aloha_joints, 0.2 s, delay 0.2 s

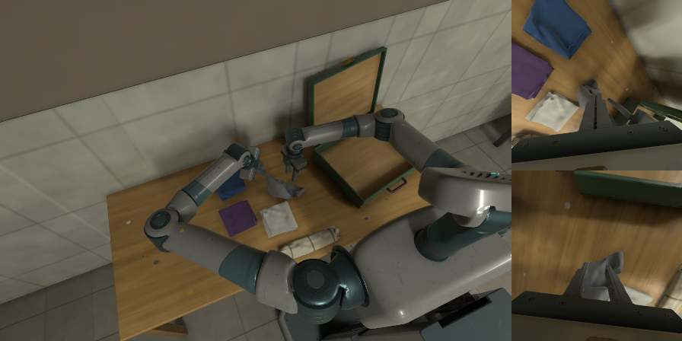R joints 75 13 -95 86 75 -82 -23, 597 11 86, 0 -1 -100, -99 -15 1, 41. L joints 76 47 -87 108 81 -59 -71, 613 149 176, 17 -41 -90, 72 -57 39, 2. Torso joints 806. Base. Camera 24 374 1168, 51 -17 -84, -37 -93 -4
[1.318, 0.824, -1.524, 1.886, 1.421, -1.037, -1.235, 0.01, 1.303, 0.221, -1.650, 1.507, 1.315, -1.424, -0.405, 0.32, 0.806, 0.000, 0.000, 0.000]

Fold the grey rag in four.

[1.318, 0.824, -1.524, 1.887, 1.421, -1.037, -1.235, 0.02, 1.249, 0.142, -1.631, 1.359, 1.268, -1.406, -0.162, 0.32, 0.806, 0.000, 0.000, 0.000]
